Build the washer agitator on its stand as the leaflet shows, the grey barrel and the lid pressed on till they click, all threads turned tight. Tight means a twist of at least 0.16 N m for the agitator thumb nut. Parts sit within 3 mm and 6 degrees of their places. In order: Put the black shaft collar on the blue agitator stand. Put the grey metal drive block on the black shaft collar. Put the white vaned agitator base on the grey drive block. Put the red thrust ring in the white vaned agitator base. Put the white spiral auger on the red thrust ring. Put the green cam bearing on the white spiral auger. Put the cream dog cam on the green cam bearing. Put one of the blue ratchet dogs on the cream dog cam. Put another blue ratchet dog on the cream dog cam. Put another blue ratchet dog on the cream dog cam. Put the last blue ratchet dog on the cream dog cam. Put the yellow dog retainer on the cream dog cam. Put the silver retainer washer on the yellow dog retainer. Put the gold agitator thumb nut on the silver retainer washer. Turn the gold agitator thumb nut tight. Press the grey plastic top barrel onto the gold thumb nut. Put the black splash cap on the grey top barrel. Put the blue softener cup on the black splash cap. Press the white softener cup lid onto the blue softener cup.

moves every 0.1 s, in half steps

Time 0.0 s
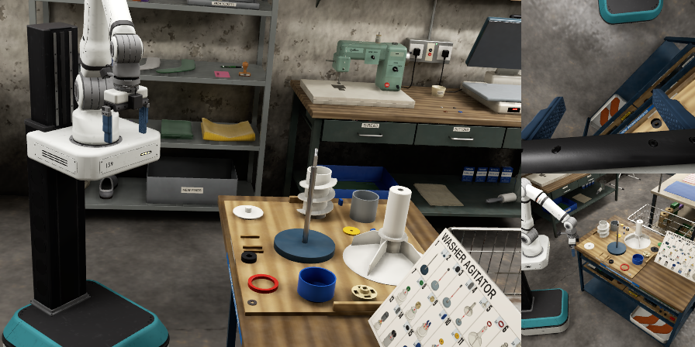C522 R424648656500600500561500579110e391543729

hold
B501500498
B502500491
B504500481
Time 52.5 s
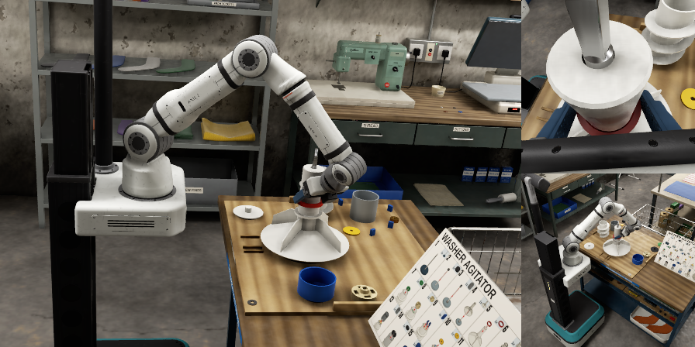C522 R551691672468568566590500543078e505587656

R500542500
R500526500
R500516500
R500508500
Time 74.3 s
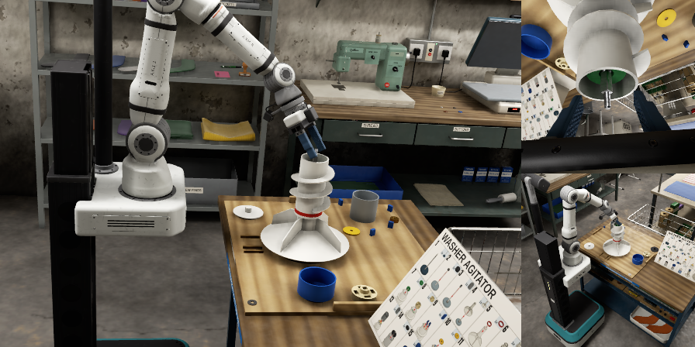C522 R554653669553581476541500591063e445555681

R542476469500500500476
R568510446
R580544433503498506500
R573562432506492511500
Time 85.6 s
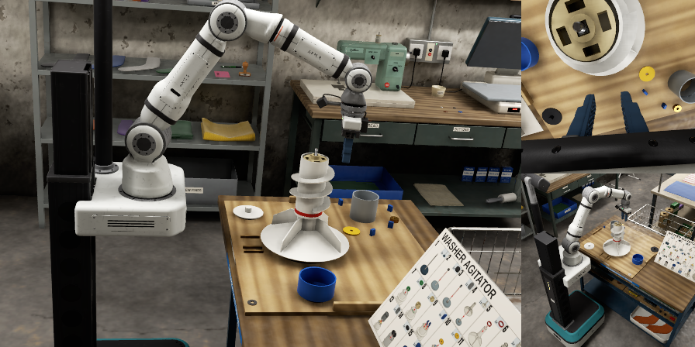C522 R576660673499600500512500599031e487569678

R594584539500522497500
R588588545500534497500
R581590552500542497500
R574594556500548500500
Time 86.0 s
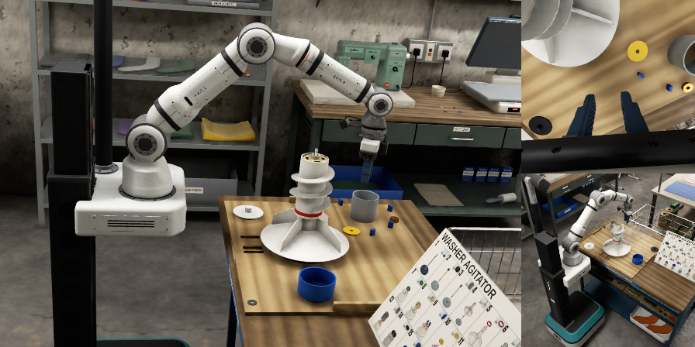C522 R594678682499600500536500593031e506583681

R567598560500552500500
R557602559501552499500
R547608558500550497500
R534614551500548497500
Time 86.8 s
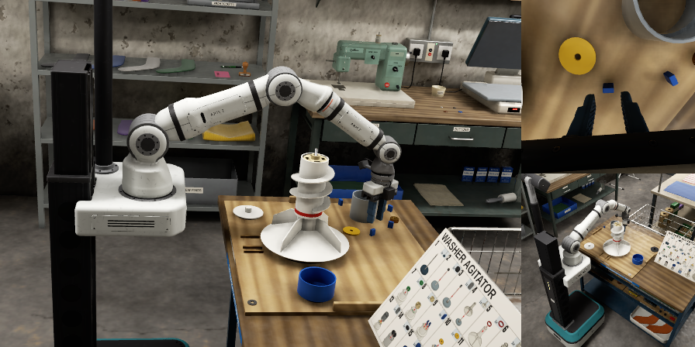C522 R608717699499600500579501561031e527613691

R500514500500502497500
hold
hold
hold
hold
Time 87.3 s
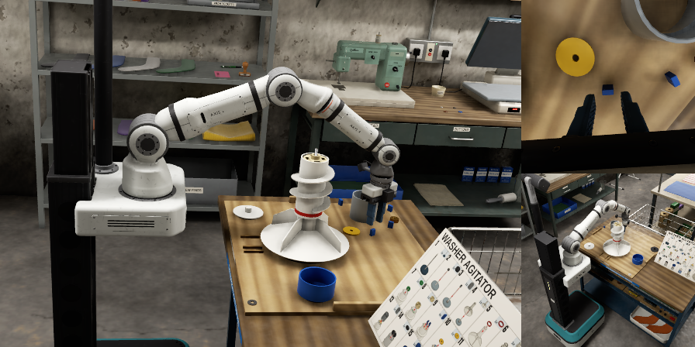C522 R608718699500600500579500561031e527614691

R500506500500502500500
R500512500
R500522500501502501500
R500526500500504500500
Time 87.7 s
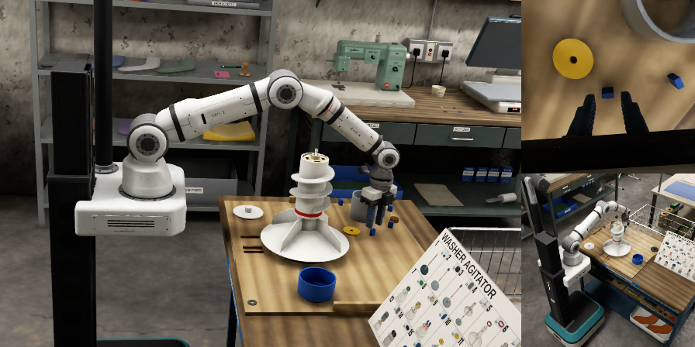C522 R608721699500600501580500560031e528616691

R499526499
R499518501500500500500
R499512501
R500506500500500500478
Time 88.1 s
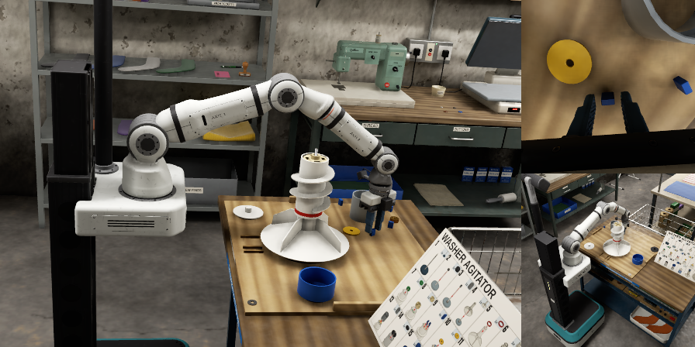C522 R608725699500600500581500559031e529618691

hold
hold
hold
hold
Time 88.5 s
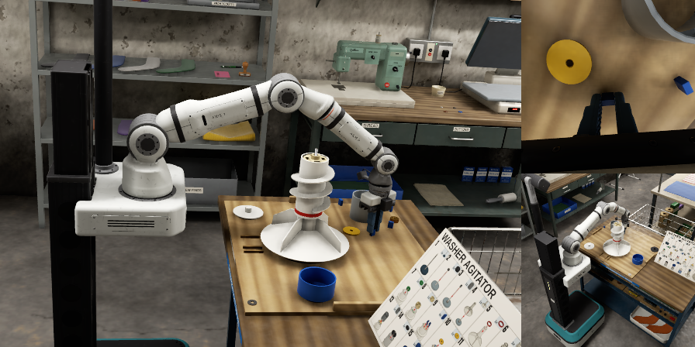C522 R608725699500600500581500559015e529618691

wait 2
R500492500
R499478499500498500500
R497444497500492500500
R493410496500484500500
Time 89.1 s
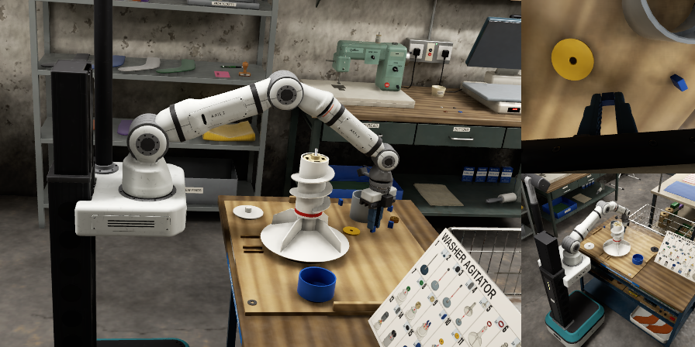C522 R608720699500600500579500561015e527615690

R483386492500474500500
R470380485500466500500
R457382475500460500500
R448386471499458501500
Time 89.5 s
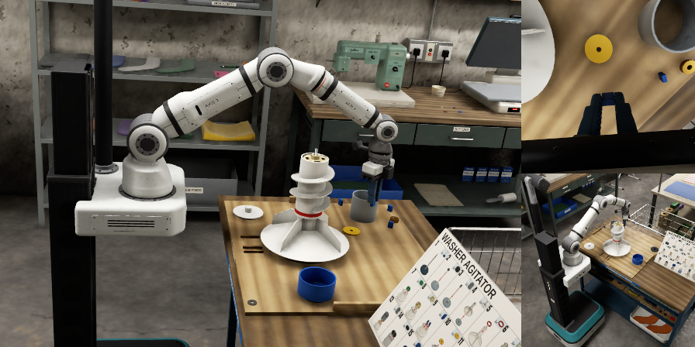C522 R602696695501600500563499577015e518598688

R438394466499454501500
R431400462500452503500
R425406457500452503500
R421410455499452501500
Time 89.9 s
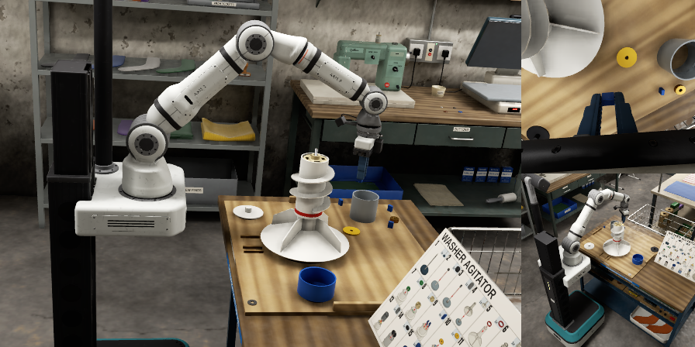C522 R588675688500600500534500594015e503580684

R418416452500454500500
R413418451500456500500
R412422450500460503500
R413428451499466501500
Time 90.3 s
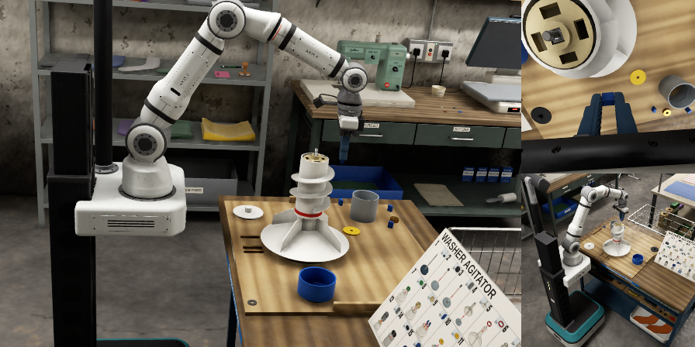C522 R571657678500600501503499600015e483567680

R428450459499474501500
R443474469499484501500
R469494480500492503500
R487504490501496501500
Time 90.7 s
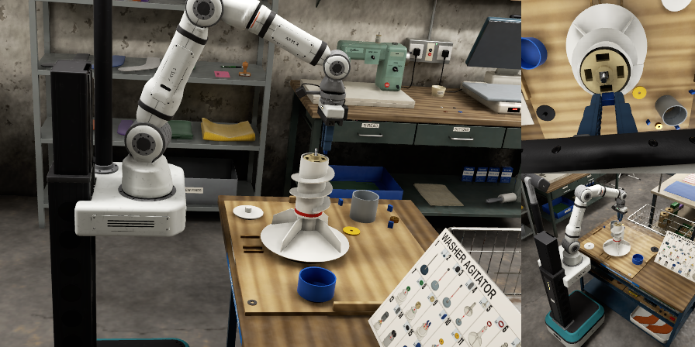C522 R558651671499600500489500599015e471562678

R497508497500498500500
R500508500
R499504501
hold
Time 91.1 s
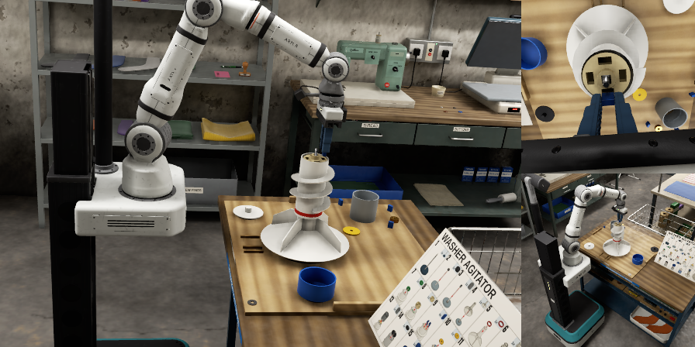C522 R558652670499600500488500599015e471562678

R500500500
hold
hold
R500502500
hold
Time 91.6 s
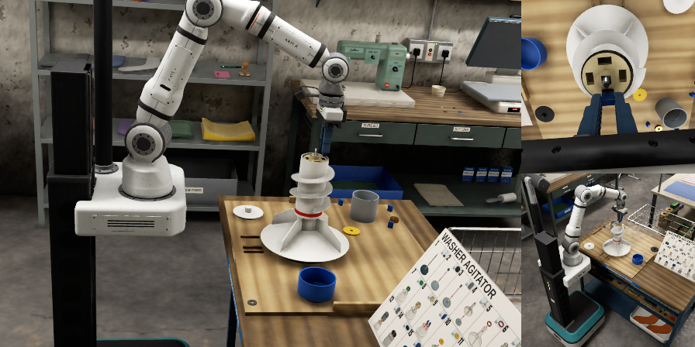C522 R558652670499600500488500599015e471562678

R500506500
R500508500500498500500
R500512500
R500512500
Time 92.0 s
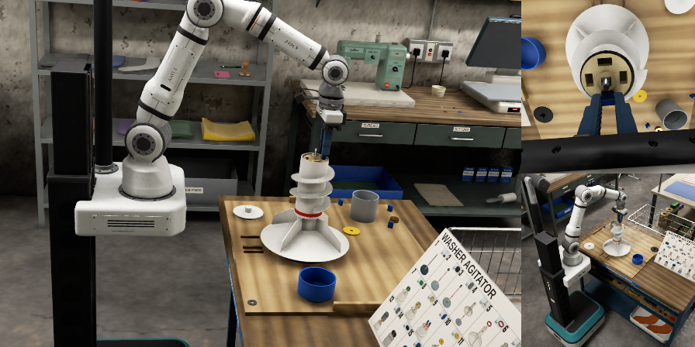C522 R558654671499600500487500599015e472562678

R500512500
R500510500
R500510500
R500510500
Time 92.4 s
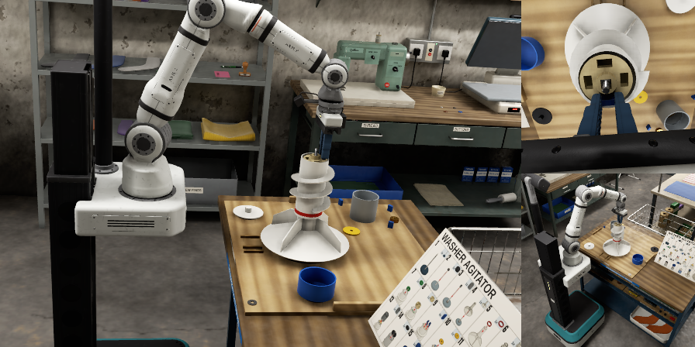C522 R558657671499600500487500599015e473562678

R500508500
R500504500
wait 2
R500502500500500500510
R500502500500500500507
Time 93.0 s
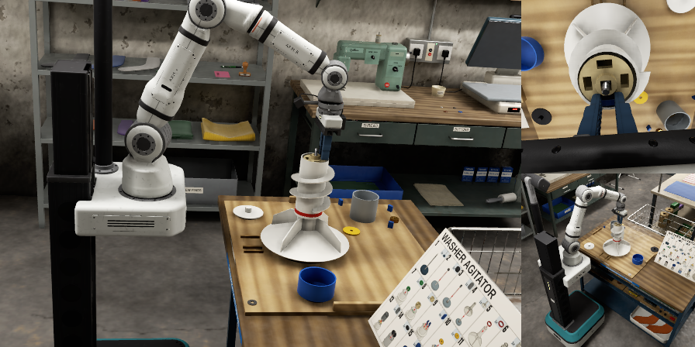C522 R558657671499600500487500599015e473562678

hold
hold
R499496499
R500488500
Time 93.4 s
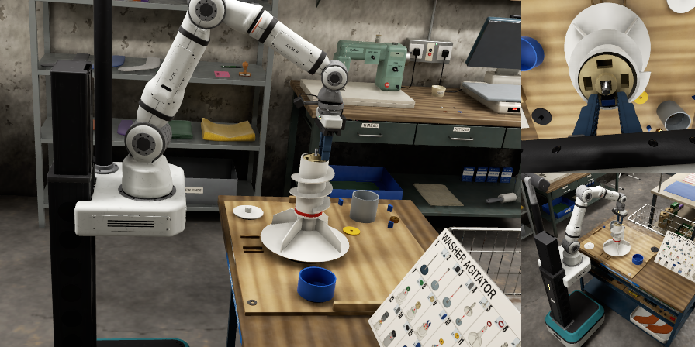C522 R558657670499600500487500599022e473562678

R500470503
R503450508
R510454530500498500509
R523482559500496500500
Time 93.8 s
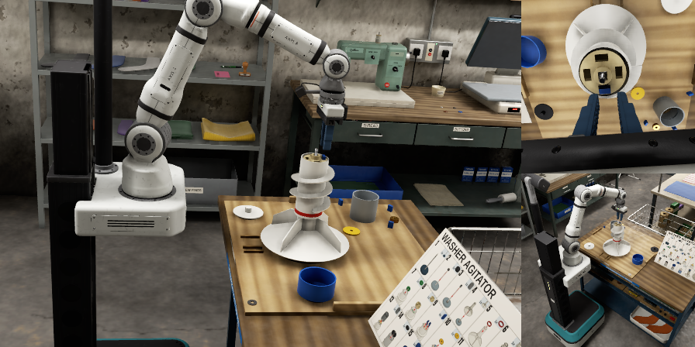C522 R559649673500600500487500599022e471561679

R534518585500494500500
R539546600500494500500
R540562604500492500500
R540572604500490500500
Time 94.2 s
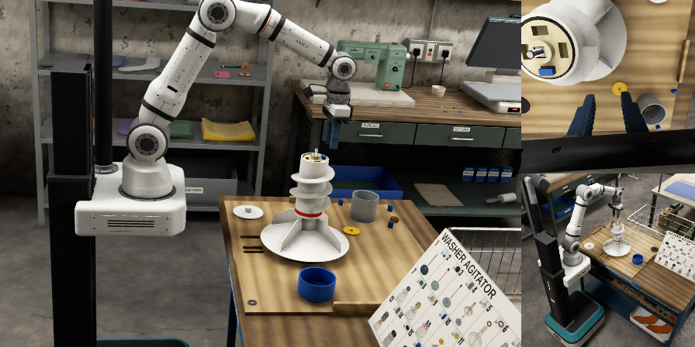C522 R566657692499600499482500598031e480565685

R539576600501490501500
R537578599503490500500
R539582597501490499500
R537584596501488499500
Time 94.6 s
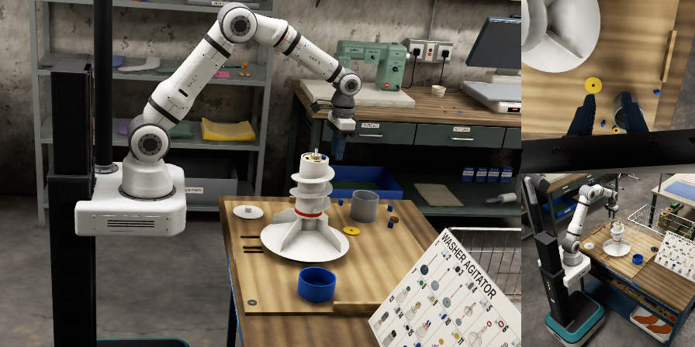C522 R574673713499600500475500597031e493574694

R536586595501488499500
R536586592501490499500
R536588592501490499500
R536590589501490499500
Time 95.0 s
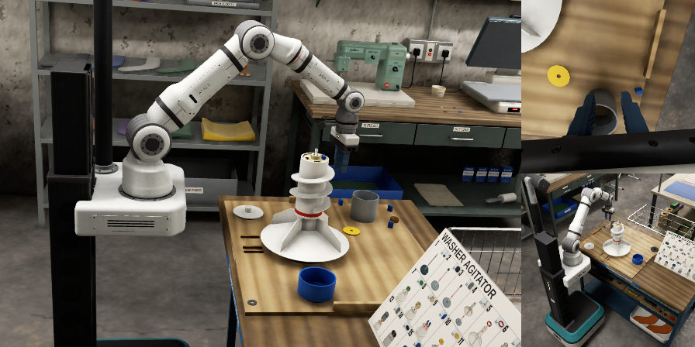C522 R582691733499600500468500595031e506588706

R533594586500490500500
R530598580500492500500
R526590565501494499500
R517572542501496499500
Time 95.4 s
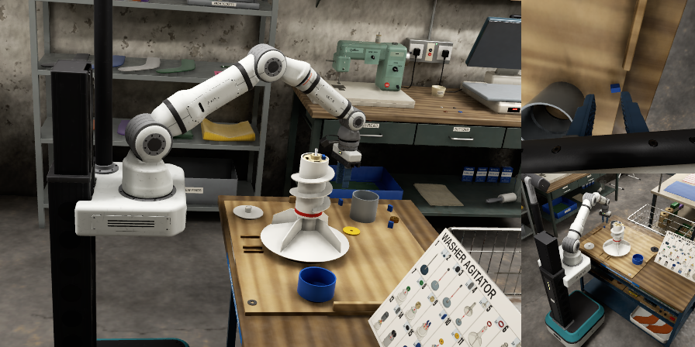C522 R588711749499600499462500592031e515605717

R510546521
R504524507
R501510501
hold
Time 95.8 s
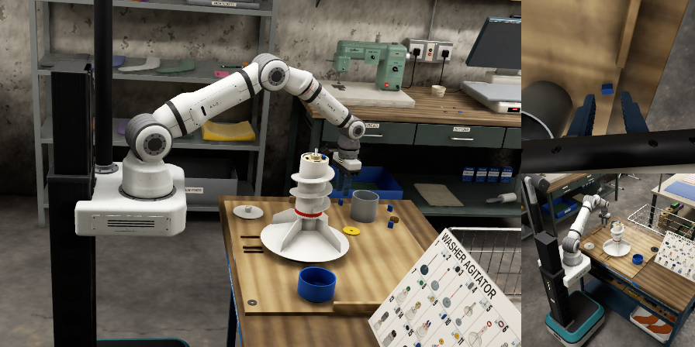C522 R589718752499600500461500592031e517611719

hold
hold
R499504499500498500500
R499512499500496500500
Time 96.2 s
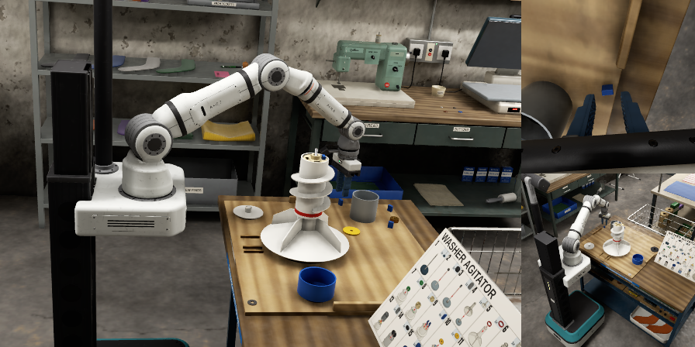C522 R589718752499600500460500592031e517611719

R500522500500496500500
R500528500
R500526500500498500500
R500518500
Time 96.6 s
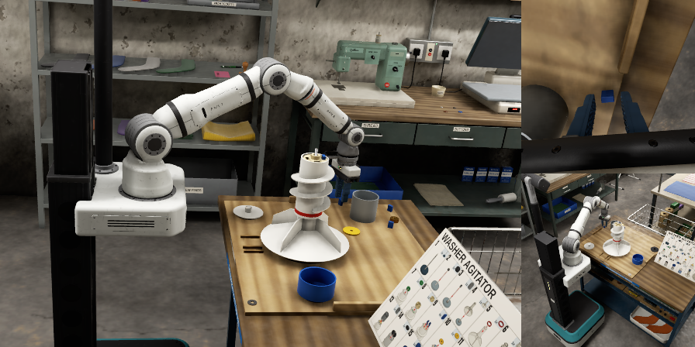C522 R589724752499600500459500591031e519614720

R500512500
R500506500500500500478
hold
hold
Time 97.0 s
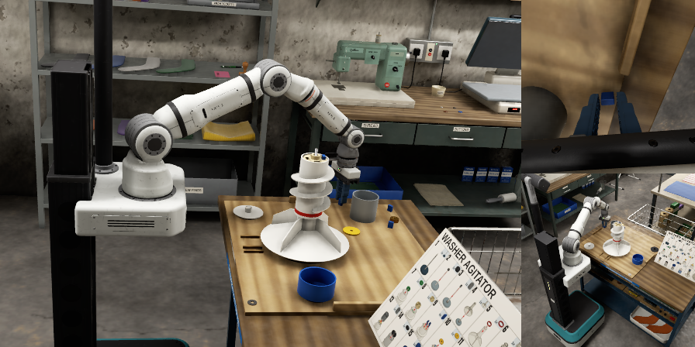C522 R589725752499600500459500591017e519615720

hold
hold
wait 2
R500492500
R499478499
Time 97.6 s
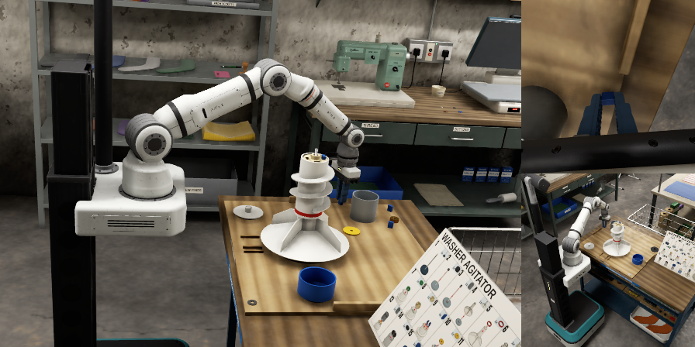C522 R589724752499600500459500591015e519615720

R493442490500502500500
R487408476500504500500
R479390459500506500500
R470390442500508500500
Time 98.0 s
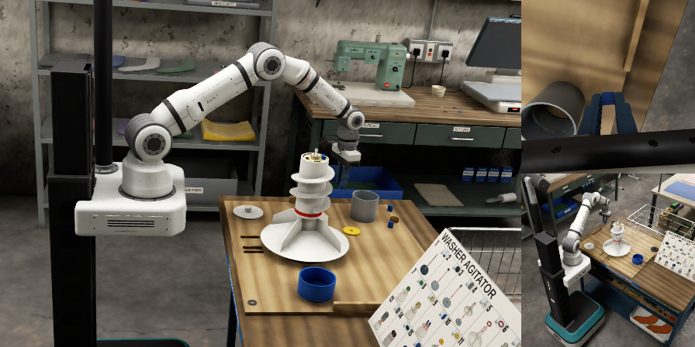C522 R586705746500600500462500592015e514602715

R464394431500508500500
R461398425500508500500
R460404421499510501500
R457408418499510501500
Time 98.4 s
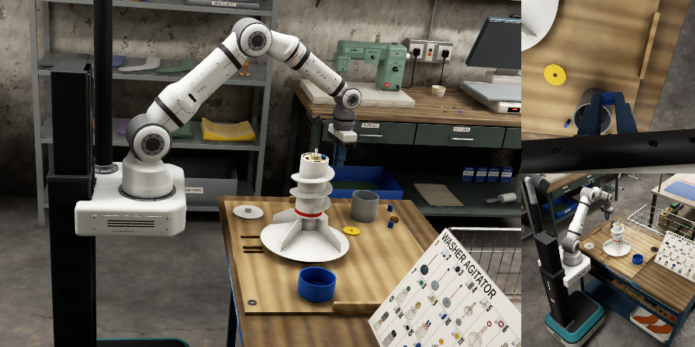C522 R578685730500600500468500595015e502584705

R456412414499510501500
R454414410499512501500
R453420408499512501500
R451424407499512501500
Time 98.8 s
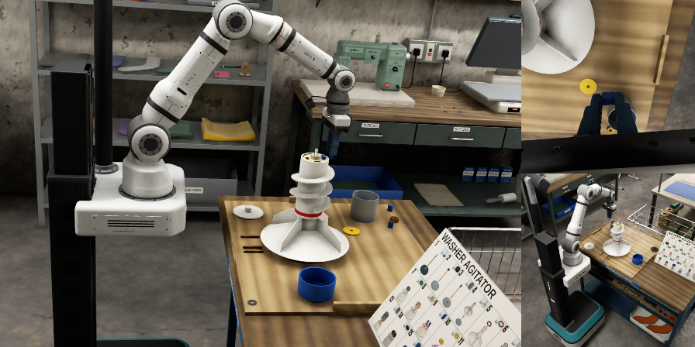C522 R569667712500600500475500597015e488571694

R450428403500510500500
R450430400500510500500
R447436397499510501500
R446444396499510501500
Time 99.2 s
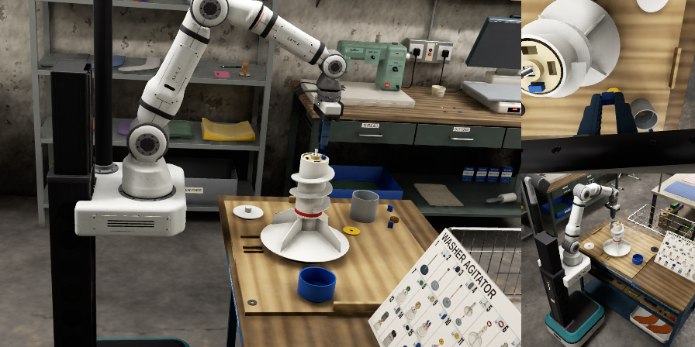C522 R558653691500600500483500598015e473562685

R444458391499508501500
R447470394499508501500
R459492417
R473512445
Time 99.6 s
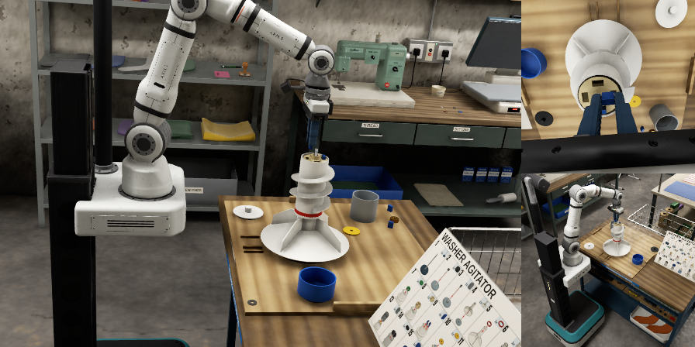C522 R548649672500600500487499599015e462558679

R489518472499502501500
R496514487
R500508497
R500508500
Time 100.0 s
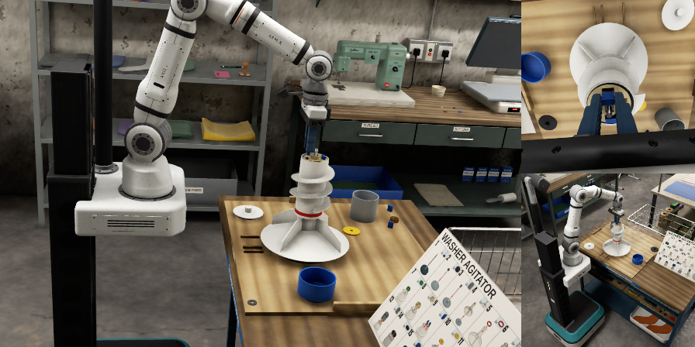C522 R547652669499600500488500599015e462558678

hold
hold
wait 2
R500502500
R500504500
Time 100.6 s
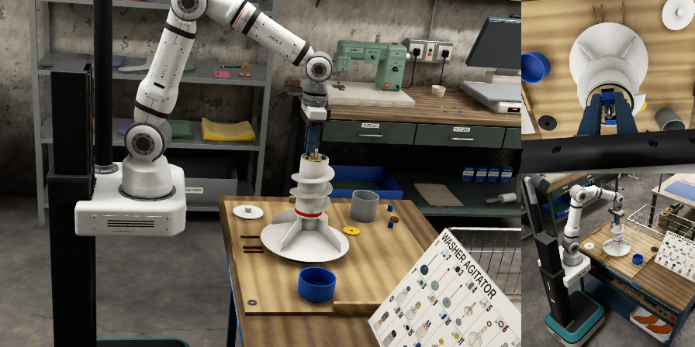C522 R547652669499600500488500599015e462558678

R500508500
R500510500
R500512500
R500512500
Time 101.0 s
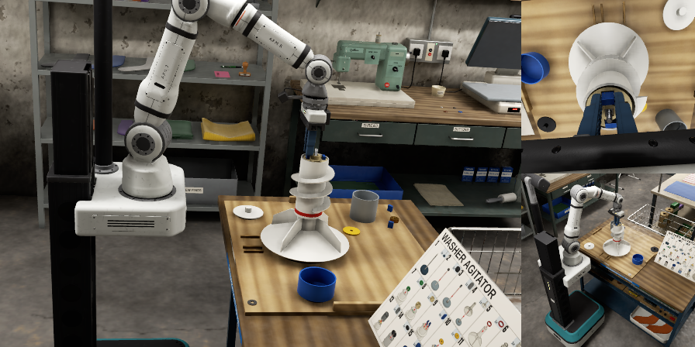C522 R547655669499600500488500599015e463559678

R500512500
R500510500
R500510500
R500508500
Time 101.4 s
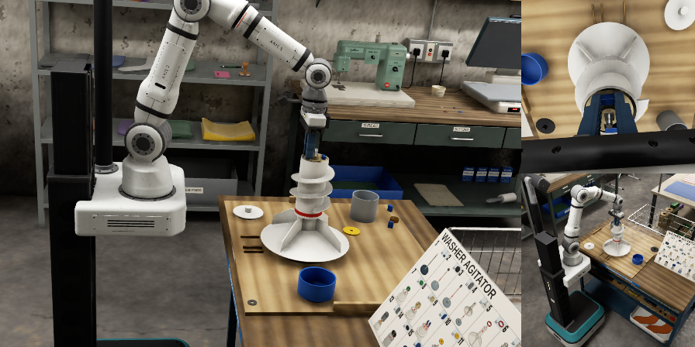C522 R547657669499600500488500599015e464559678

R500506500
hold
hold
R500502500500500500510
R500502500500500500507
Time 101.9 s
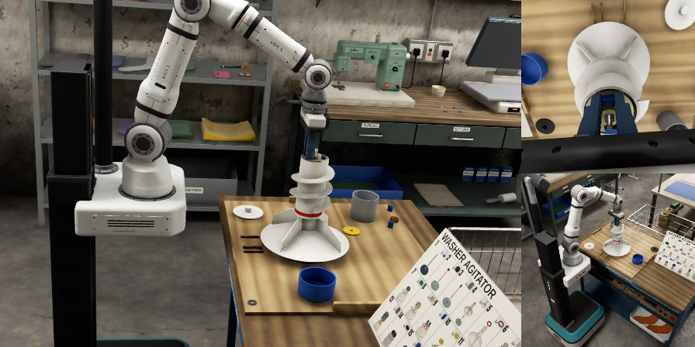C522 R547657669499600500488500599017e464559678

hold
hold
R500496500
R500488500
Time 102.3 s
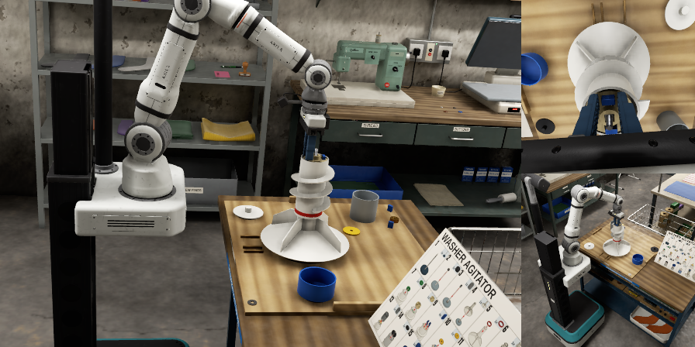C522 R547657669499600500488500599022e464559678

R503468500
R511446500501496499500
R538444504501490499509
R576466511500484497500
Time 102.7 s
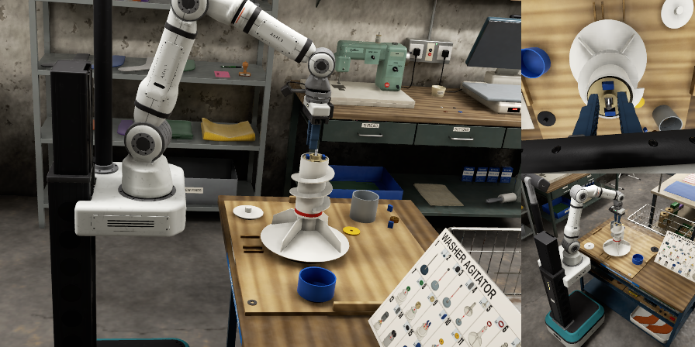C522 R550648669500600501485499599022e463559678

R608500522501478496500
R620530532501472496500
R619550539501468493500
R615566546503466492500
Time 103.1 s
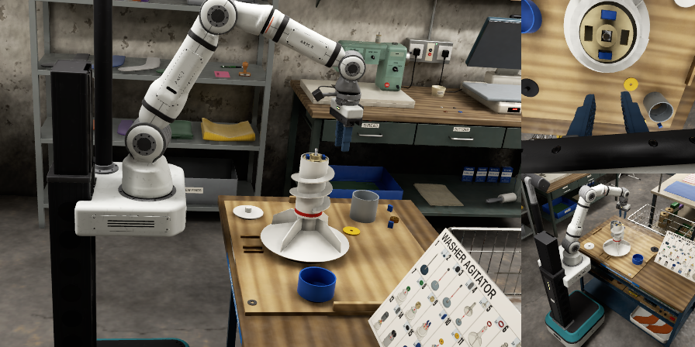C522 R574652675503600502467499594031e483567679

R609574549503464492500
R603580552504460490500
R596584556506460491500
R589588560506460491500
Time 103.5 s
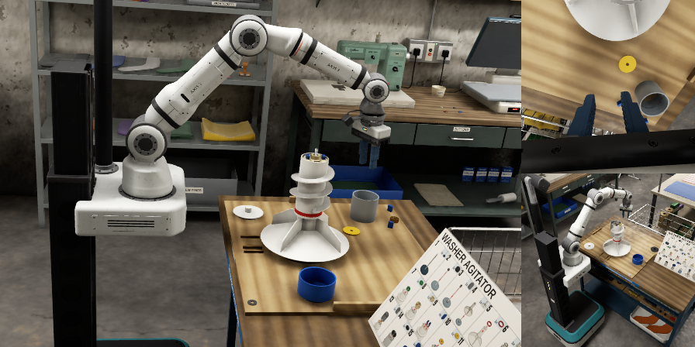C522 R595668686507600506442499582031e503581682

R585594562506460491500
R581596563506460491500
R575598566507462493500
R568602568506464494500
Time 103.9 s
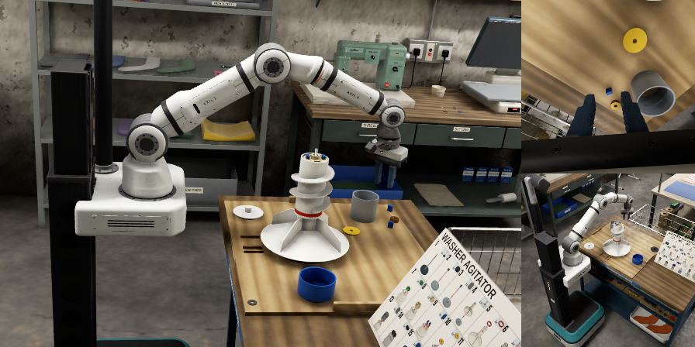C522 R612688699508599512422499562031e519600687

R563606568506468494500
R557610565506470494500
R544600555506476497500
R528580539503484497500
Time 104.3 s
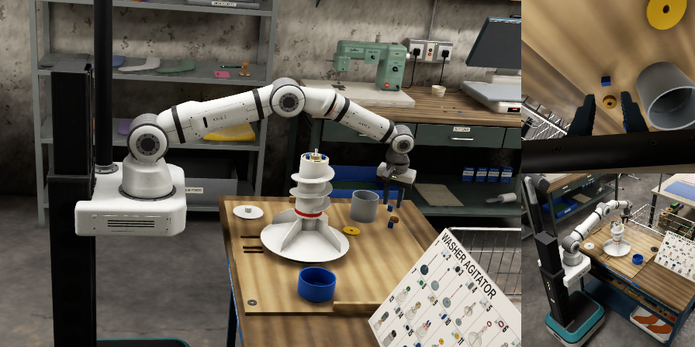C522 R624709712507598517410499544031e531625692

R514554523503492497500
R504528510
R501512501501498499500
hold
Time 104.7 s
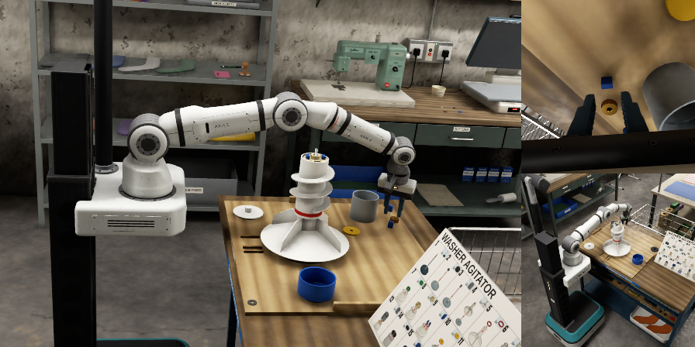C522 R625717716508598519409499541031e533632694

hold
R500500500
hold
R500504500
R500508500
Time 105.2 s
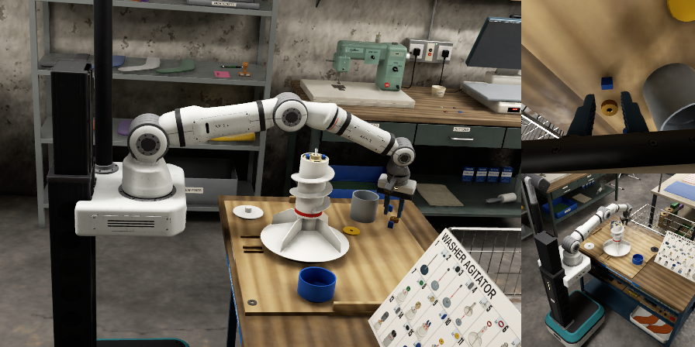C522 R626718716508598519408499540031e533633693

R499516499
R499524499
R499526499
R500522500
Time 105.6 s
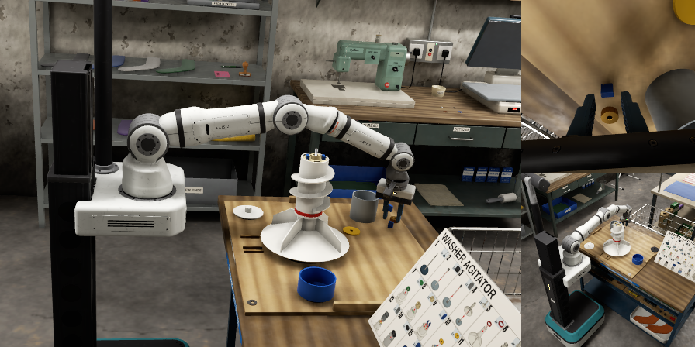C522 R625722715508598519408499540031e533635693

R500516500
R500510500
R500502500500498500478
hold
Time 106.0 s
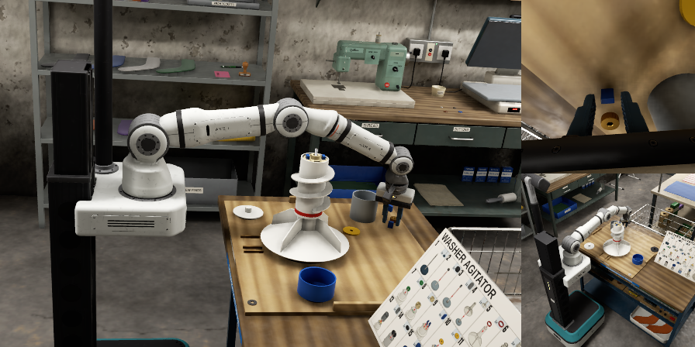C522 R625725715507598519408499540031e534637693

R500498500500500500500
hold
hold
hold
R500496500
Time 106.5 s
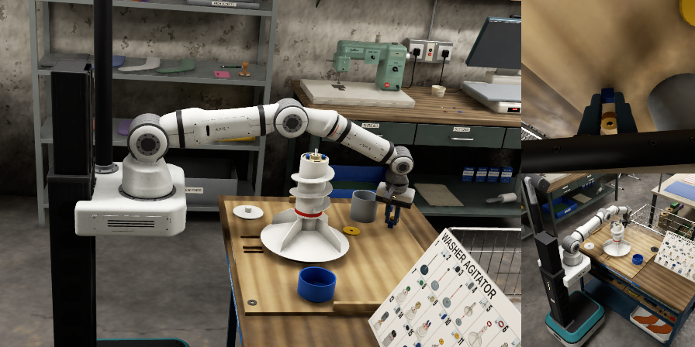C522 R625724715507598519408499540015e534637693

R500488500
R493462496500498500500
R480424492500494500500
R463396480500490500500
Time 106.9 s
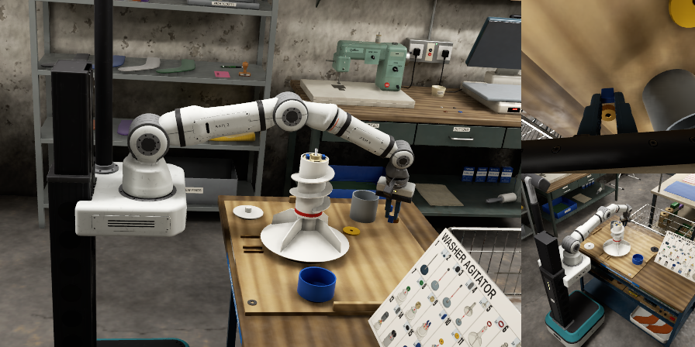C522 R624717715507598519408499538015e532629693

R445390471500488500500
R431396462500486500500
R421402458499482501500
R415406455500480503500
